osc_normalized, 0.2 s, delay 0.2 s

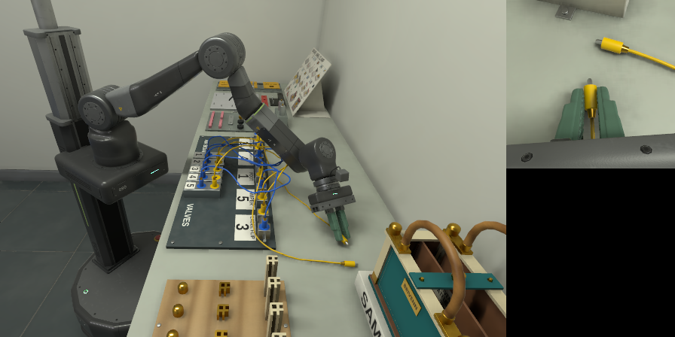R 831 120 21, 59 -39 -71, -54 -84 0, 12. Camera 946 -493 570, -46 71 -53, 82 57 4

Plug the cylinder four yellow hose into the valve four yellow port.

[-0.038, -0.011, 0.344, 0.105, -0.037, -0.051, 0.99]
